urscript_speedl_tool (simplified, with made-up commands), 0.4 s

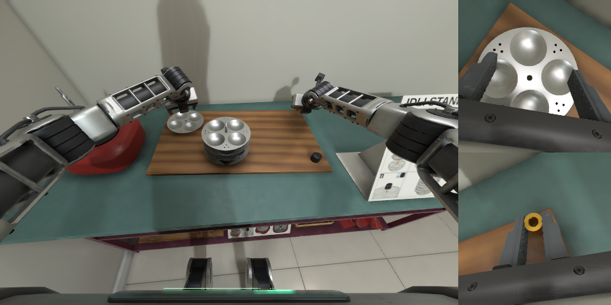R 323 403 618, 10 69 72, 99 0 -15, 18. L -194 368 545, -24 80 56, 92 0 39, 84. Base. Head 0 50. Camera 454, 0 77 64, 100 0 0

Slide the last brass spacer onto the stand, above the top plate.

right: speedl(in_tool([-0.047, -0.134, -0.163, 0.34, -0.01, -0.35]), a=5)
right: rq_move(255)
left: speedl(in_tool([0.000, 0.000, 0.001, 0.00, 0.00, 0.00]), a=5)
left: rq_move(59)
set_base([0.000, 0.000, 0.000])
set_head([0.00, 0.00])
